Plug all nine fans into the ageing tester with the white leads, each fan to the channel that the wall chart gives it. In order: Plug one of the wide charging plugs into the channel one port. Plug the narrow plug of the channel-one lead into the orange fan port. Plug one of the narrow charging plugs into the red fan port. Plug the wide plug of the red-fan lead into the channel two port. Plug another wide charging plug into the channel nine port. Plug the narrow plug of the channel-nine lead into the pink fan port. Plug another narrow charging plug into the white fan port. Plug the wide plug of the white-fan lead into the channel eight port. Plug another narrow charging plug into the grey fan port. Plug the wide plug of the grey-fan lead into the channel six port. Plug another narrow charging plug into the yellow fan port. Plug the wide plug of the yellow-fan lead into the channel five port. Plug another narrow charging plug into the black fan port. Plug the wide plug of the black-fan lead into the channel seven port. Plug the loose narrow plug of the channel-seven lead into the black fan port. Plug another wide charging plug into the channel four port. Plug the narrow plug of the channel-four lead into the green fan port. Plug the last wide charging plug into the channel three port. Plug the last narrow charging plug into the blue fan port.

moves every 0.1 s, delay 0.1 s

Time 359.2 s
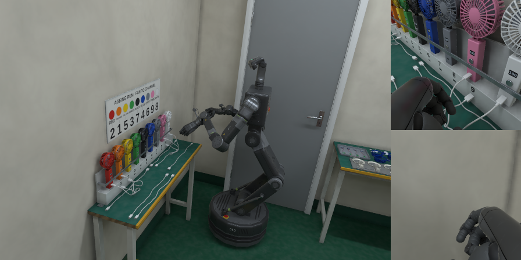C522 R540717860431571487451468581015t517526606i518568608m507544575r490540566l479539560e659721838 L493723767456582537569504572009t517470606i518436608m507456574r490460566l479461559e560710701

R486508487502487488500 L512491471499514513500
R486507487502486487500 L512491470499514513500e517479439
R486507486502486487500 L511491469499514513500
R485507487502486487500 L511492470498514513500
R485508487502487487500 L509492473499513512500
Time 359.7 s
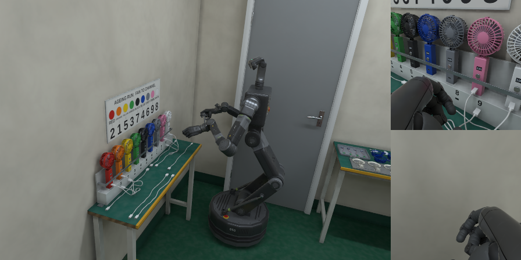C522 R534722853452585476428478566015t517526606i518568608m507544575r490540566l479539560e649718854 L499718752449572547582524553009t517470606i518436608m507456574r490460566l479461559e569702672

R486507487502487487500 L507494480499510509500
R486507487502486487500 L505496487500506506500
R485508487502486487500 L502498494500503503500
R485508488502487488500
R486507488502487488500
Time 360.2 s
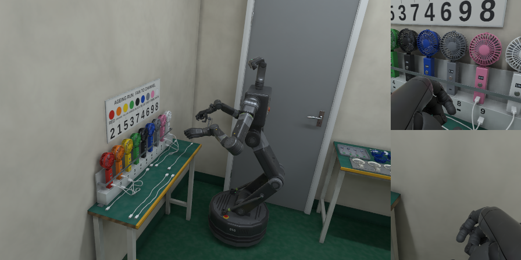C522 R528726846479594472412494547015t517526606i518568608m507544575r490540566l479539560e633713862 L502716745447566553584534541009t517470606i518436608m507456574r490460566l479461559e575691656

R488506489501488489500
R491504491501491492500
R494502494501495495500
hold
R500500500500499499500
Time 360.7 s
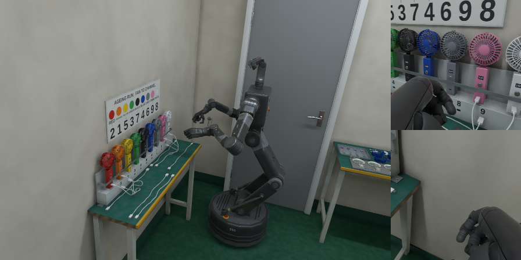C522 R524729841497596472406507533015t517526606i518568608m507544575r490540566l479539560e620710864 L502716745447566553584534542009t517470606i518436608m507456574r490460566l479461559e575691656

hold
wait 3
L501499501
L501499502
hold
hold
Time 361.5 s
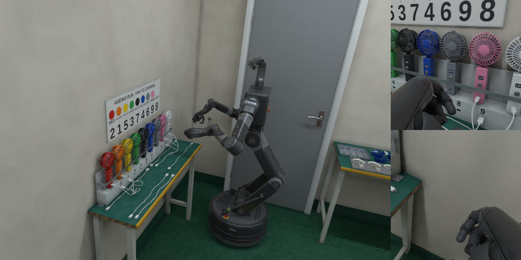C522 R524729841498596472406507532015t517526606i518568608m507544575r490540566l479539560e620710864 L502716745447566553584534542009t517470606i518436608m507456574r490460566l479461559e575691656

hold
B500501500
B500505500
B500511500
B500518500
B500524500
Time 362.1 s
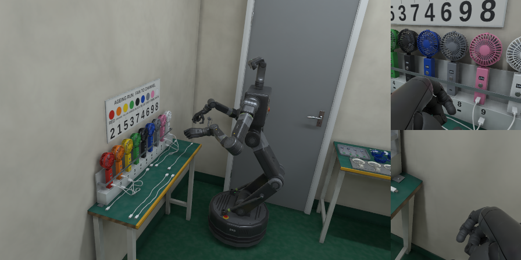C522 R523729840498596472406507532015t517526606i518568608m507544575r490540566l479539560e619710862 L501716744447566553584534542009t517470606i518436608m507456574r490460566l479461559e574691654

B500529499
B500534499
B500539499
B500543500
B500548500
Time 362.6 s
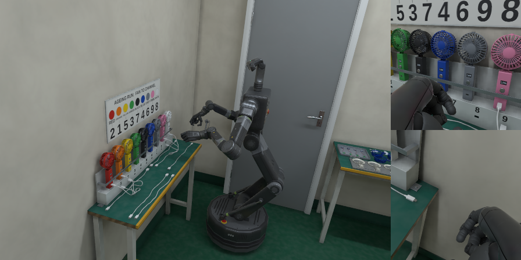C522 R518729824497596472406507532015t517526606i518568608m507544575r490540566l479539560e614710846 L496716728447566553584534541009t517470606i518436608m507456574r490460566l479461559e569691638

B500552499
B500555499
B500559499
B499561499
B499563499
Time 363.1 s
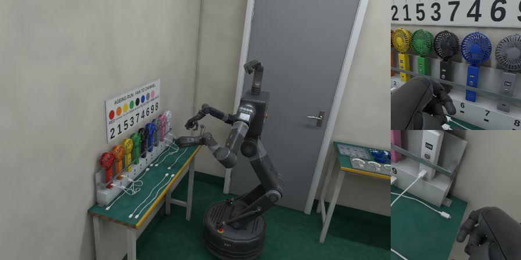C522 R508729796497596472406507533015t517526606i518568608m507544575r490540566l479539560e604710819 L486716700447566553584534541009t517470606i518436608m507456574r490460566l479461559e559691611

B500564499
B500566499
B500566499
B500565499
B500565499
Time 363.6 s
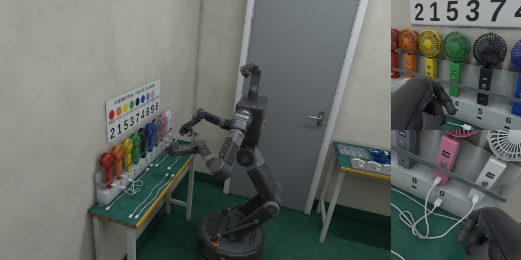C522 R497729763497596472406507533015t517526606i518568608m507544575r490540566l479539560e593710786 L474716667448566553585534541009t517470606i518436608m507456574r490460566l479461559e547691578

B500563499
B500562499
B500561499
B500557499
B500554499
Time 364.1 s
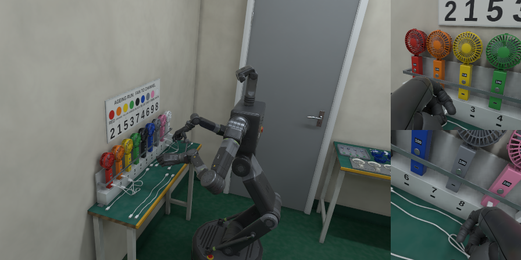C522 R485729728497596472406507533015t517526606i518568608m507544575r490540566l479539560e580710747 L462716632448566554585534541009t517470606i518436608m507456574r490460566l479461559e533691540

B500549500
B500546500
B500541499
B499537499
B499532500
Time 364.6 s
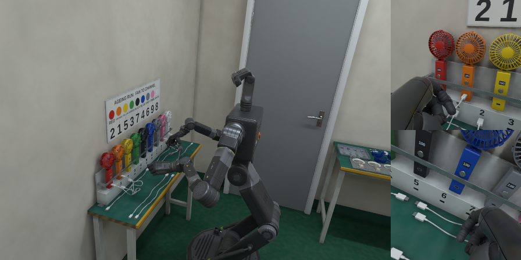C522 R477729706497596472406507534015t517526606i518568608m507544575r490540566l479539560e573710728 L454716610448566554585534540009t517470606i518436608m507456574r490460566l479461559e526691521

B500525500
B500520500
B500515500
B500508500
hold
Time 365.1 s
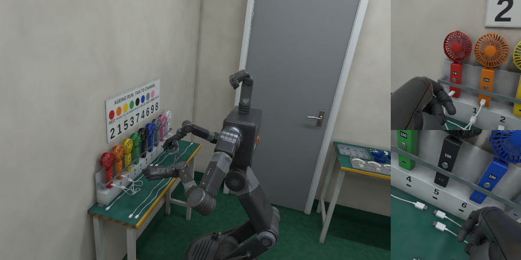C522 R473729694497596472406507534015t517526606i518568608m507544575r490540566l479539560e569710715 L449716598448566554585534540009t517470606i518436608m507456574r490460566l479461559e521691508

hold
hold
hold
hold
R495505501t499496500i499503500 L500499500
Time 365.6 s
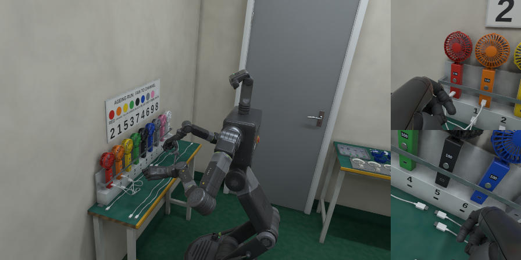C522 R473729694497596472406507534015t517526606i518568608m507544575r490540566l479539560e569710715 L449716598448566554585534540009t517470606i518436608m507456574r490460566l479461559e521691508

R489511504t498491500i498509499
R481521507500499500500t497487506i497514506
R475527508t498485513i498516515
R477525507t499484516i499517516
R483517505t499482511i500516509
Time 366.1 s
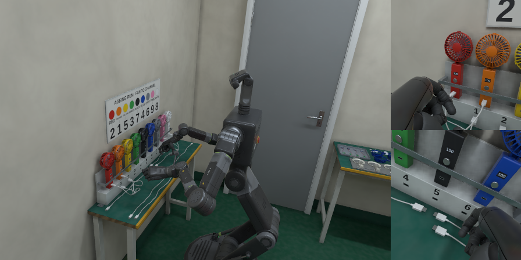C522 R466737696498596472406507533036t515513613i514584616m507544575r490540566l479539560e565710713 L449716598448566554585534540009t517470606i518436608m507456574r490460566l479461559e521691508

R492509503t503485505i501511503
R498503501500500501500t502492501
Rt500497500
hold
hold
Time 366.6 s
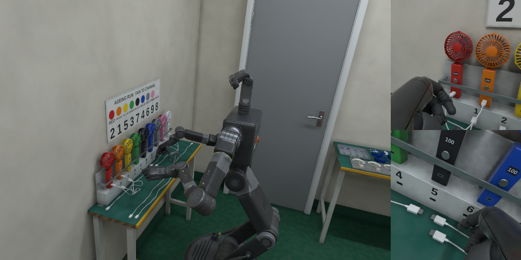C522 R461742697497596472406507533064t516493624i515601625m507544575r490540566l479539560e562709711 L449716598448566554585534540009t517470606i518436608m507456574r490460566l479461559e521691508

R499503497
R498508493
R497514489
R497518488
R498518491
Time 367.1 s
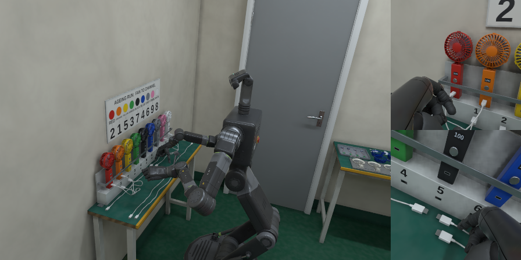C522 R460746694497596472406507533064t515493624i515601625m507544575r490540566l479539560e562710709 L449716598448566554585534540009t517470606i518436608m507456574r490460566l479461559e521691508

R500515495
R508509497
R515503497
R515492501
R510483506
